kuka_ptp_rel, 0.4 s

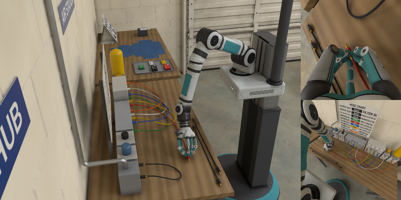R joints -28 54 107 93 31 34, 490 378 27, 3 60 -80, -4 -80 -60, 10, tips 0 -14 142, 11 -5 143, 9 9 143, -9 9 143, -11 -5 143. Torso joints 774. Base. Camera 804 1659 1118, -9 -87 -49, -99 13 -5

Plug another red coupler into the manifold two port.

PTP_REL {A1 -0.62, A2 -4.73, A3 2.56, A4 -3.68, A5 -2.25, A6 5.29}
GRIP(14.9)
SET_thumb({thumb_x 0.0, thumb_y 8.9, thumb_z -6.5})
SET_index({index_x -11.3, index_y 3.1, index_z -13.1})
SET_middle({middle_x -7.3, middle_y -9.5, middle_z -13.0})
SET_ring({ring_x 7.1, ring_y -9.4, ring_z -13.1})
SET_little({little_x 11.3, little_y 3.9, little_z -13.1})
